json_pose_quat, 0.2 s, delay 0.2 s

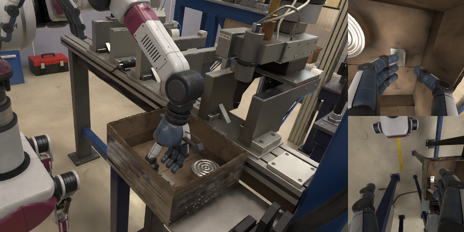R 451 90 1189, 0 0 -100, 0 100 0, 126, tips 0 -75 145, 23 74 147, 0 74 147, -23 74 147. L 665 284 877, -7 -11 -99, 0 -99 11, 30, tips 0 24 145, 23 -24 146, 0 -24 146, -23 -24 146. Camera 1066 -104 1349, -61 62 -49, 66 74 12
{"right": {"position": [0.451, 0.090, 1.189], "rotation": [0.000, 0.000, 1.000, 0.000], "gripper": 0.126, "thumb": [0.000, -0.075, 0.145], "index": [0.023, 0.074, 0.147], "middle": [0.000, 0.074, 0.147], "ring": [-0.023, 0.074, 0.147]}, "left": {"position": [0.665, 0.284, 0.877], "rotation": [0.053, 0.998, -0.001, -0.034], "gripper": 0.030, "thumb": [0.000, 0.024, 0.145], "index": [0.023, -0.024, 0.146], "middle": [0.000, -0.024, 0.146], "ring": [-0.023, -0.024, 0.146]}}

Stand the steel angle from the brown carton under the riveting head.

{"left": {"position": [0.663, 0.283, 0.843], "gripper": 0.021, "thumb": [0.000, 0.018, 0.143], "index": [0.023, -0.018, 0.146], "middle": [0.000, -0.018, 0.146], "ring": [-0.023, -0.018, 0.146]}}
